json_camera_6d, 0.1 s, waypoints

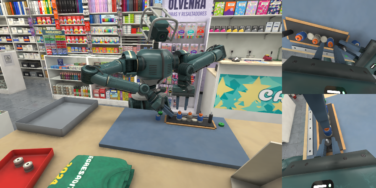R 171 112 832, 76 65 7, -20 34 -92, 18. L 222 73 803, 0 94 35, -98 -8 20, 32. Base. Camera 454, 1 -94 -35
{"right": {"position": [0.171, 0.112, 0.832], "rotation": [0.623, -0.679, -0.388, -0.204, 0.338, -0.919], "gripper": 0.018}, "left": {"position": [0.222, 0.073, 0.803], "rotation": [-0.210, 0.341, -0.916, -0.978, -0.077, 0.196], "gripper": 0.032}, "base": [0.000, 0.000, 0.000]}

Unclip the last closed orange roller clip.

{"right": {"position": [0.172, 0.116, 0.834], "rotation": [0.633, -0.671, -0.384, -0.205, 0.333, -0.920], "gripper": 0.000}, "left": {"position": [0.262, 0.077, 0.794], "rotation": [-0.208, 0.340, -0.917, -0.978, -0.080, 0.192], "gripper": 0.032}, "base": [0.000, 0.000, 0.000]}
